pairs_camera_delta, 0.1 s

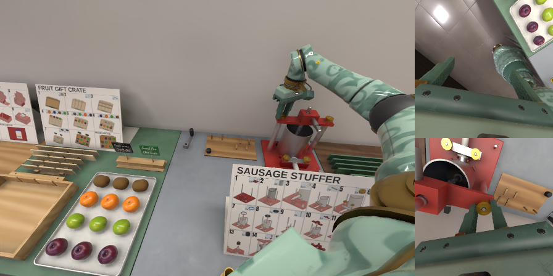R 301 -94 672, 0 73 69, -92 27 -30, 27. L -511 259 139, 0 72 70, 87 -34 35, 110. Base. Camera 626, 0 -72 -69

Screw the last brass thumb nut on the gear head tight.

R: position x=+1 y=+1 z=-1 rotation rx=-0.5 ry=+20.6 rz=+19.0 grip=+15 | L: position x=+0 y=+1 z=-1 | base forward=+0 left=+0 turn_left=+0.0
